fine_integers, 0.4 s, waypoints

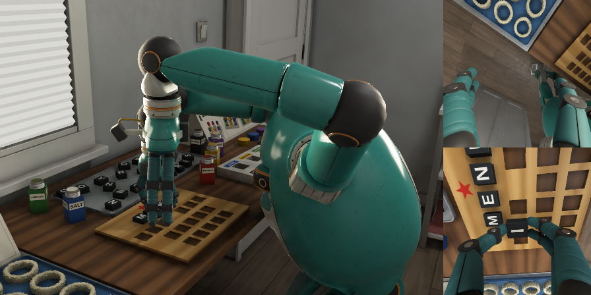R 428 65 71, -1 0 -100, -85 52 0, 31, tips 0 -24 146, 12 24 147, -12 24 146. L 372 403 257, 0 0 -100, 0 -100 0, 126, tips 0 75 145, 12 -74 147, -12 -74 147. Base. Camera 293 1153 606, -2 -95 -32, -100 2 2
42808,6504,7142,15309,-27368,-32,3113,0,-2416,14561,1152,2376,14662,-1151,2436,14648,37163,40309,25750,31414,3,-8,12610,0,7514,14544,1151,-7407,14654,-1151,-7407,14654,0,0,0

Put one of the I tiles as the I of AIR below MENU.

42773,7300,5244,15620,-27277,-100,1656,0,-1280,14241,1152,1410,14381,-1152,1556,14440,37176,40253,25758,31404,3,-3,12610,0,7514,14544,1152,-7407,14654,-1151,-7407,14654,2,-5,-1
